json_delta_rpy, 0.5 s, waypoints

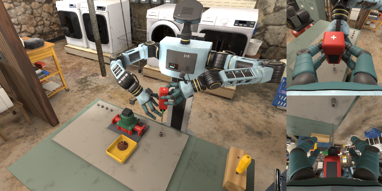R 511 6 211, -18 68 -71, -97 -26 0, 81, tips 19 -49 131, 19 48 131, -19 48 131, -19 -48 131. L 505 38 297, 35 -82 -45, -92 -39 -1, 35, tips 18 24 130, 19 -27 131, -19 -27 131, -19 24 131. Base. Camera 1096 223 766, -71 -36 -60, -44 90 -2

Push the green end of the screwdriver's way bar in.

{"right": {"position": {"x": -24.0, "y": 3.3, "z": -0.4}, "rotation": {"roll": 0.4, "pitch": 0.2, "yaw": -0.6}, "grip": 0.71, "thumb": {"thumb_x": 0.0, "thumb_y": 1.0, "thumb_z": 0.0}, "index": {"index_x": 0.0, "index_y": -0.1, "index_z": 0.1}, "middle": {"middle_x": 0.0, "middle_y": 0.5, "middle_z": 0.0}, "ring": {"ring_x": 0.0, "ring_y": 0.1, "ring_z": 0.0}}, "left": {"position": {"x": -0.4, "y": -0.2, "z": 0.9}, "grip": 0.18, "thumb": {"thumb_x": 0.0, "thumb_y": -30.1, "thumb_z": -14.0}, "index": {"index_x": 1.0, "index_y": 46.9, "index_z": -28.0}, "middle": {"middle_x": 1.0, "middle_y": 46.1, "middle_z": -27.0}, "ring": {"ring_x": 1.0, "ring_y": -43.9, "ring_z": -27.0}}, "base": {"forward": -0.1, "left": -0.2, "turn_left": 0.0}}
